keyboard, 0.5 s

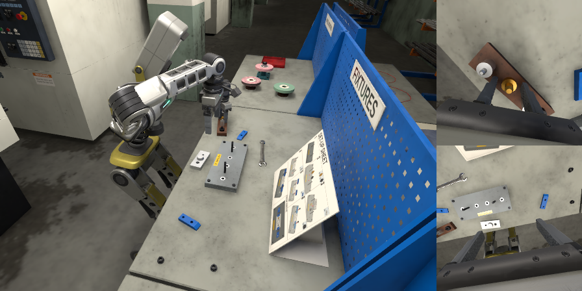R -12 471 797, 0 100 0, -24 0 -97, 110. L 39 763 1330, 0 100 0, 51 0 -86, 49. Base. Camera 797, 1 59 81, 100 -2 0

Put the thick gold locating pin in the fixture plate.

L> d1 x30
